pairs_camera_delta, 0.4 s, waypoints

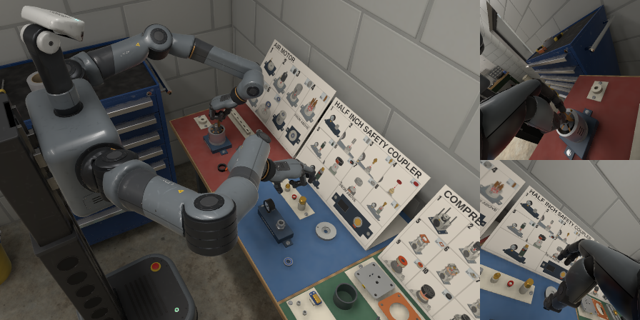R 164 70 1141, 32 59 74, 91 -41 -7, 78, tips 17 -1 123, 28 94 125, 6 94 125, -13 40 67. L -77 -157 1441, -11 66 74, 99 16 0, 0, tips 18 -43 122, 24 -57 122, 6 -44 75, -13 -40 67. Base. Camera 1861, 0 -70 -71

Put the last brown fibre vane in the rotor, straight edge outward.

R: position x=+0 y=+0 z=+0 grip=+1 thumb thumb_x=+0 thumb_y=+0 thumb_z=+0 index index_x=+0 index_y=+0 index_z=+0 middle middle_x=+0 middle_y=+0 middle_z=+0 ring ring_x=+0 ring_y=+0 ring_z=+0 | L: position x=+0 y=+3 z=+3 thumb thumb_x=+2 thumb_y=-8 thumb_z=-3 index index_x=+0 index_y=+6 index_z=-2 middle middle_x=+0 middle_y=+0 middle_z=+0 ring ring_x=+0 ring_y=+0 ring_z=-1 | base forward=+0 left=+0 turn_left=+0.0
